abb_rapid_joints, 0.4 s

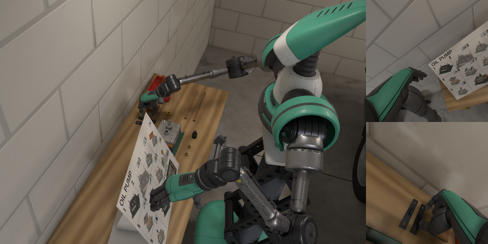R joints 36 38 -48 90 21 -67 54, 555 -215 43, 0 0 -100, 98 -20 0, 16, tips 15 25 124, 15 69 125, 6 43 74, -10 40 66, -21 39 60. L joints 2 57 41 118 66 -101 4, 373 465 342, 0 0 -100, -100 0 0, 96, tips 15 12 123, 21 -106 124, 4 -106 125, -13 -107 122, -28 -104 102. Torso joints 369. Base. Camera 390 1023 1132, 0 -74 -67, -99 -9 11
T_ROB_R: MoveAbsJ [35.9,38.0,-47.8,90.3,20.8,-66.6,53.6], vmax, fine, tool0;
T_ROB_R: g_MoveTo 16.3;
T_ROB_R: Set_thumb [14.8,24.7,124.5];
T_ROB_R: Set_index [15.3,68.7,125.3];
T_ROB_R: Set_middle [6.0,43.4,73.8];
T_ROB_R: Set_ring [-9.9,40.1,65.8];
T_ROB_R: Set_little [-21.5,39.4,59.7];
T_ROB_L: MoveAbsJ [1.7,56.6,41.1,117.7,66.2,-101.2,3.9], vmax, fine, tool0;
T_ROB_L: g_MoveTo 96.0;
T_ROB_L: Set_thumb [15.0,12.0,123.1];
T_ROB_L: Set_index [21.1,-105.6,124.2];
T_ROB_L: Set_middle [4.0,-106.2,125.3];
T_ROB_L: Set_ring [-12.6,-106.9,121.5];
T_ROB_L: Set_little [-28.1,-104.4,102.2];
Set_torso [369.5];
Set_base [0.0,0.0,0.0];

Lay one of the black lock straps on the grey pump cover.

T_ROB_R: MoveAbsJ [35.0,37.4,-48.3,88.1,20.0,-63.6,53.2], vmax, fine, tool0;
T_ROB_R: g_MoveTo 16.8;
T_ROB_R: Set_thumb [14.9,24.3,124.6];
T_ROB_R: Set_index [14.9,68.9,125.4];
T_ROB_R: Set_middle [6.3,43.4,74.0];
T_ROB_R: Set_ring [-10.1,40.7,65.6];
T_ROB_R: Set_little [-21.1,39.5,59.2];
